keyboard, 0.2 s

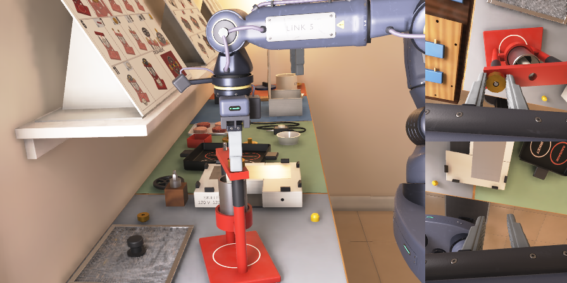R 214 180 1242, 0 100 0, -11 0 99, 32. L 23 265 774, -1 100 0, 0 0 100, 28. Base. Camera 500, -2 28 96, 100 7 0

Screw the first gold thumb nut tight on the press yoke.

L> s1 e23 x8
